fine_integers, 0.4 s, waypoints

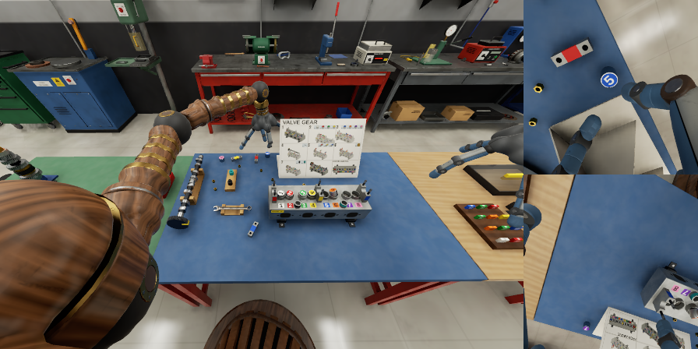R 653 -455 302, 0 0 -100, 0 100 0, 195, tips 0 -110 179, 146 0 157, 0 109 179, -146 0 157. L 886 283 109, 8 -11 -99, 78 62 -1, 42, tips 0 31 179, 146 0 157, 0 -31 178, -145 0 158. Base. Head 20 46. Camera 114 27 691, 65 24 -72, 35 -94 0
65274,-45549,30231,2,-31399,-19,19540,0,-10968,17889,14591,2,15719,3,10939,17898,-14593,2,15717,88620,28304,10883,13079,27249,-1055,4214,0,3089,17862,14622,4,15716,-12,-3085,17848,-14549,21,15775,0,0,0,3533,7994

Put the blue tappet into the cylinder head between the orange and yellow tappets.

65242,-45567,30255,2,-31405,-7,19540,0,-10955,17894,14614,2,15698,3,10935,17900,-14614,3,15698,88767,28117,7461,13048,27193,-902,4208,0,3198,17866,14654,4,15680,-8,-3196,17850,-14571,22,15756,-3,-9,-2,3530,7993
